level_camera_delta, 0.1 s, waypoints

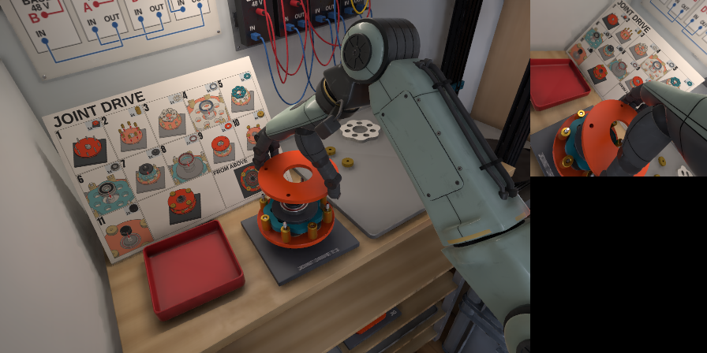R 12 370 463, 0 100 0, -77 0 63, 115, tips 21 -22 142, 27 134 144, 5 135 144, -16 130 143. Base. Camera 504, -7 62 78, 99 11 0

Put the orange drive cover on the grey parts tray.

R511498526500500500500t496510502i499487504m500493501r500496501 B500500500
